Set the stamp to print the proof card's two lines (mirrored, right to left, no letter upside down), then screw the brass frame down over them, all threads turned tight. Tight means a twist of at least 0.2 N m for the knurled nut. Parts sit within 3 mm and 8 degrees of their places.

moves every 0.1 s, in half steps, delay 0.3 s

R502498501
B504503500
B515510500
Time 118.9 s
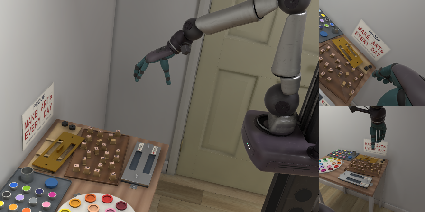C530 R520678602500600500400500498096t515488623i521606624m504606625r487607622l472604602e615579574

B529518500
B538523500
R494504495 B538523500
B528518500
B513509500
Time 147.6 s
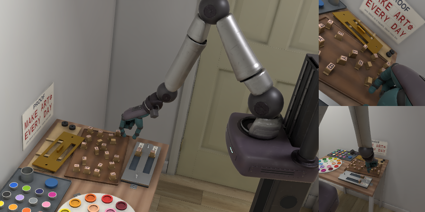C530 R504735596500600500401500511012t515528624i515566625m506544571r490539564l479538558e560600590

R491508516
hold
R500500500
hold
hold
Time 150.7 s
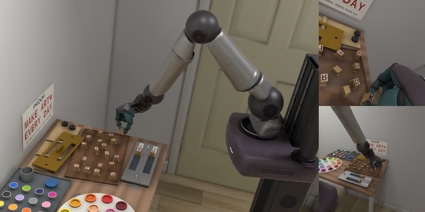C530 R499735601501600500431501572005t515533624i516561625m506544565r490541558l478541552e548605555

R520494457503608500500e534678314
R522494459503614500500e527662372
R526496459503616500500
R528498461501616498500
R530500460500616497500
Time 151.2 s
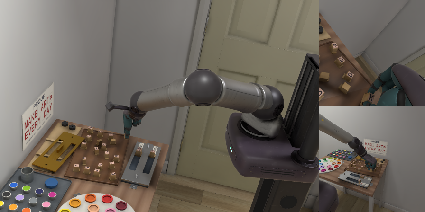C530 R503734595500600499483501599005t515533624i516561625m506544565r490542558l478541552e550630509

R529500462500616497500
R529500462500616497500
R529500462500616497500e456522547
R529500462500616497500e459512550
R529500462498616499500t501507499r500501500e460506552
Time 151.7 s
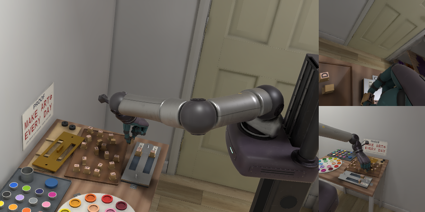C530 R508734585499600500565501576005t515533624i516561625m506544565r490542558l478541552e549649502

R527502465498608499500e464500550
R525504471497594498500e470494545
R519514479497570498500e476504535
R514526488498544499500
R509532494498524499500
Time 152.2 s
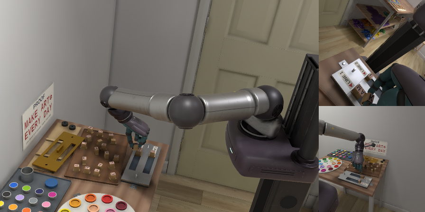C530 R513734577499600501600501507004t515533625i516561625m506544565r490542558l478541552e542651510

R506532499
R503524500
R502514501
hold
hold
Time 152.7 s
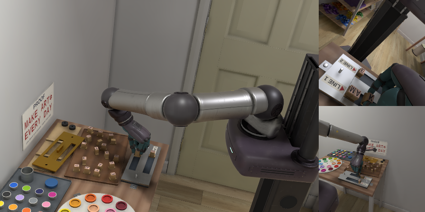C530 R515739575500600500598500480004t515533625i516561625m506544565r490542558l478541552e539653515

hold
hold
hold
R502498504t502507498i500494499
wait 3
R503500510501492498500
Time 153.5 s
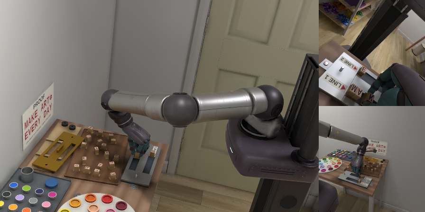C530 R515740575500600500598500480004t515534625i516562625m506544565r490542558l478541552e538654515

R503504515500486497500e500516500
R503506515
R504510511
R502508507t500506498i501493498
R504508505
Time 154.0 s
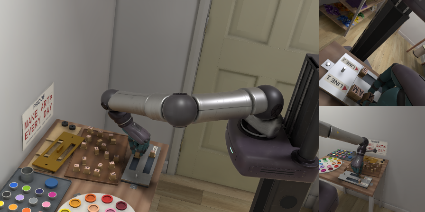C530 R515740576501600500599499483004t516534624i515562626m506544564r490542558l478541552e538654515

R502508504
hold
hold
hold
Rt500503499i501497499
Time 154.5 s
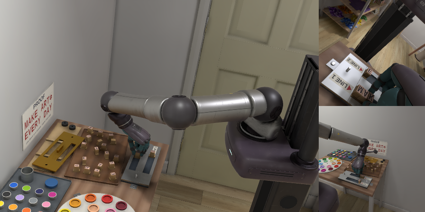C530 R515742577501600500599499486004t516534624i515562625m506544564r490542558l478541552e538656516

R502498501t501500500i500500501
Rt500498500i500502500
R502494501t500496500i499504500
R502488501
R500476497500498500500t500497500i500502500m500500502r500499502l500500501
R489466481500490500500m500499505r500498503l500500503
R476460459500482500500t499499500m500500504r500498504l500499503
R458466427502468501500m500500504r500498504l501497504e532486454
